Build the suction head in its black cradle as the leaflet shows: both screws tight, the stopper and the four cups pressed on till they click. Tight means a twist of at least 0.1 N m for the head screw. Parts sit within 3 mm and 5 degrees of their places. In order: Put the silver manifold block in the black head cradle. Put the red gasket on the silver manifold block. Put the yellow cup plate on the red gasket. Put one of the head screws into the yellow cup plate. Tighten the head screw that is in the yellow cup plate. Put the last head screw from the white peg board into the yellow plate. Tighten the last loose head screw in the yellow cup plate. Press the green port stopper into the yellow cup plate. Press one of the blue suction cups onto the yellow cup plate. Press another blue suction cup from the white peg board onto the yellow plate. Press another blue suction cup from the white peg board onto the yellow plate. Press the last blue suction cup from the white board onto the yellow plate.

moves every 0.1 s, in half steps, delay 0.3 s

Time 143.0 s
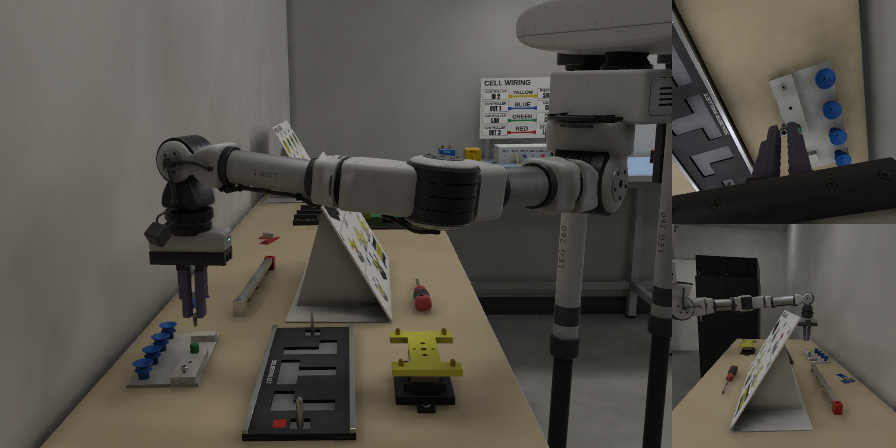C512 R448587492500600500400500507009e534538463

R608502484501488498500e586510439
R608502484501488498500e583510446
R606502484501490498500
R606502484501490498500
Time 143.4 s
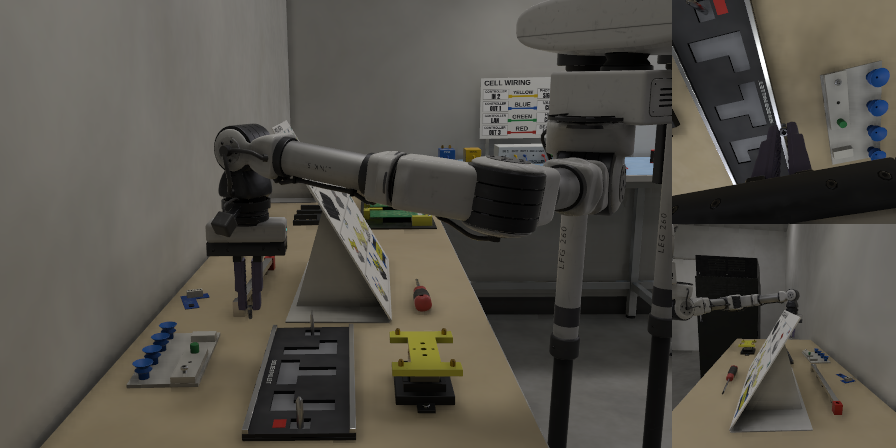C512 R471586488499600499400499498009e552539448

R608502484501488498500
R606500486502488499500
R606500486502490499500e600484476
R606502484501490498500e607470482
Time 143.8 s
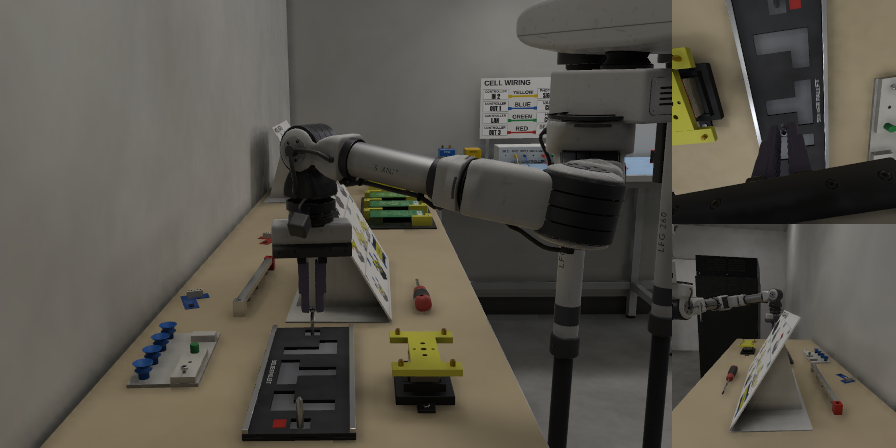C512 R491586485499600499400499491009e566540441

R602504485501488498500e605482488
R589510487501488498500
R571516491501490498500
R545524494501494498500
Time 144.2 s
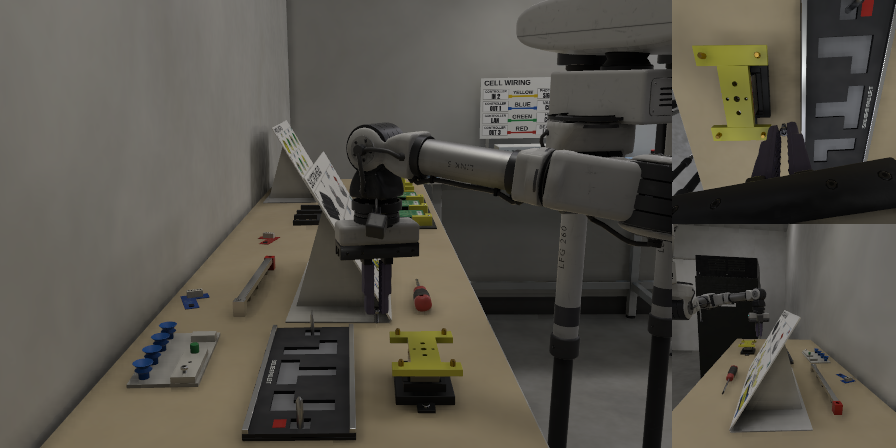C512 R517586481499600500402499481009e594536435

R524528496501496498500
R509520498
hold
hold
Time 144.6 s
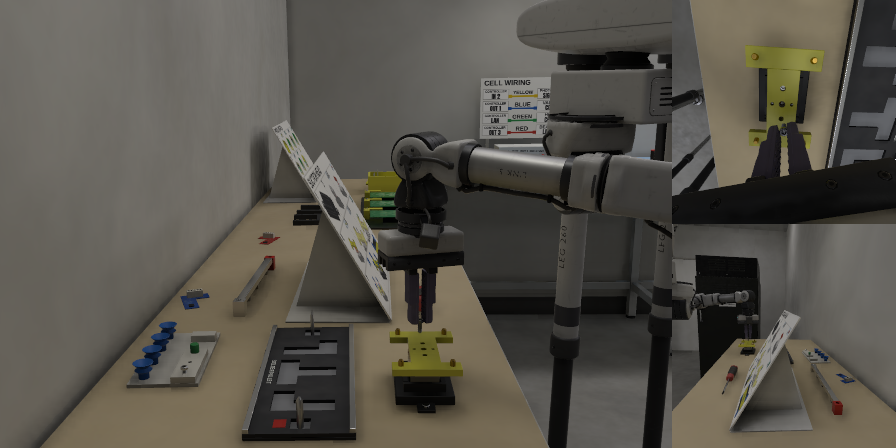C512 R527590480500600500403500476009e605539435

hold
R500502500
R498506499
R498510499
R500512500
R500510500
